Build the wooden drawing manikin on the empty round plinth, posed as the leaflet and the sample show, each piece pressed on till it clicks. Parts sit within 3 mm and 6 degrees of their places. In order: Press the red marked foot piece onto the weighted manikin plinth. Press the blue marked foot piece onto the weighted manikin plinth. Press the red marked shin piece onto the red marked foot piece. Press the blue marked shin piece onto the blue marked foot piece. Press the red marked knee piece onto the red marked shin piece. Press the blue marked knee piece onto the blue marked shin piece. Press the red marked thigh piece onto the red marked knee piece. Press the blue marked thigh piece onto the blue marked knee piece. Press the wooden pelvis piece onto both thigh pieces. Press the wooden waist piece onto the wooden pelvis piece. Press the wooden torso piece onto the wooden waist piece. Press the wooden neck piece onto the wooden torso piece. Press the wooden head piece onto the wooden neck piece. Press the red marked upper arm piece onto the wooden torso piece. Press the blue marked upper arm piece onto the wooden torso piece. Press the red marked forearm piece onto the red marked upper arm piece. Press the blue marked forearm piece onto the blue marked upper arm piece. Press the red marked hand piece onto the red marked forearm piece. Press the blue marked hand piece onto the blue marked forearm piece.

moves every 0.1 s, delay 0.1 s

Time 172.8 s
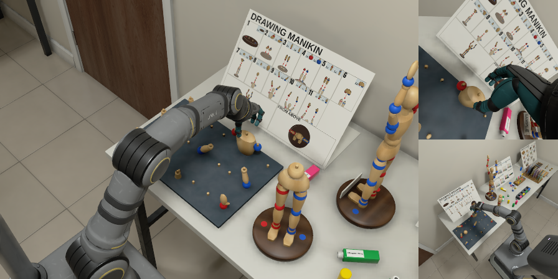C549 R521745473499600500570501572052t513507605i520572605m505572605e465672390

hold
hold
R501505499500500499500
R502512499500499499500
R502518499
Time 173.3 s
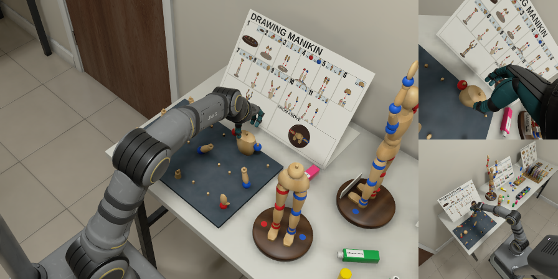C549 R522746473500600500570500572052t513507605i520572605m505572605e465673390

R501520499t500503500i500497500m500497500
R500517499t500504500i500498500m500498500
R500514499t501513499i500494500m500494499
Rt500502500i500499500m500498500
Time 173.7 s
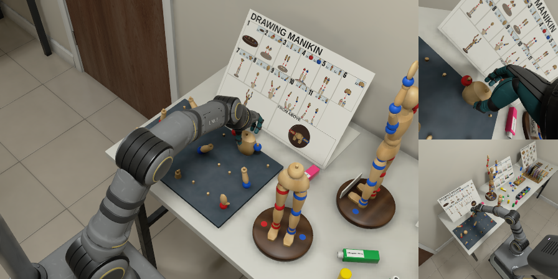C549 R522753472500600500569500572047t513510605i520570605m505570605e466674392

R501503500t500498500
hold
Rt500502500i500497500m500497500
Rt500504500i500495500m500495500
